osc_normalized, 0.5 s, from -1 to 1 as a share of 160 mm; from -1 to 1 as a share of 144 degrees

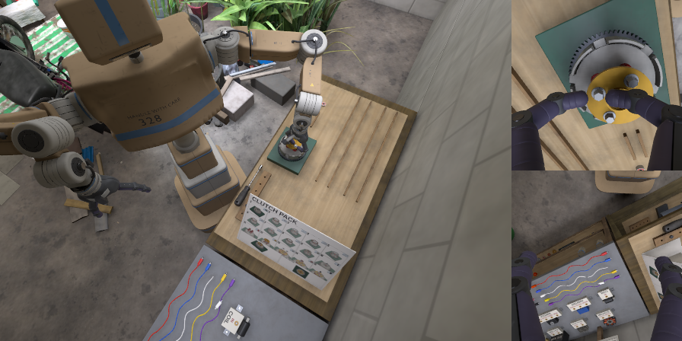R 340 -228 1274, 0 0 -100, 0 100 0, 126, tips 0 -74 146, 0 74 147. L 317 422 957, 0 0 -100, -98 -18 0, 16, tips 0 17 130, 0 -16 130. Base. Camera 715 34 1961, -35 16 -92, 49 87 -4

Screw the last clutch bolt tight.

[0.000, 0.000, 0.000, 0.000, 0.000, 0.000, -1.00, 0.000, 0.000, 0.000, 0.000, 0.000, 0.000, 0.000, 0.000, 0.000, 0.000, 0.000, 0.000, 0.92, 0.000, -0.019, 0.001, 0.000, 0.057, 0.000, 0.000, 0.000, 0.000]
